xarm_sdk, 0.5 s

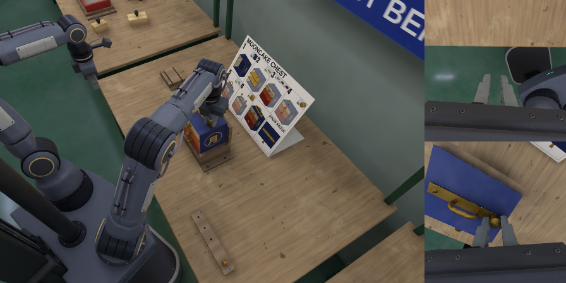R 522 -140 217, 0 0 -100, 23 -97 0, 19. L 362 269 261, 0 0 -100, -42 -91 0, 16. Base. Camera 27 -556 1023, 44 36 -82, 64 -77 0
right.set_servo_cartesian([522.1, -140.1, 217.2, 179.8, 0.2, 13.6])
right.set_gripper_position(143)
left.set_servo_cartesian([362.3, 269.5, 260.5, -179.7, 0.0, -24.7])
left.set_gripper_position(125)
base.move(0.0, 0.0, 0.0)

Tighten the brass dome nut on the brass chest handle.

right.set_servo_cartesian([523.7, -139.9, 216.4, 180.2, -0.2, -50.2])
right.set_gripper_position(0)
left.set_servo_cartesian([362.6, 269.4, 260.3, -179.7, 0.0, -24.7])
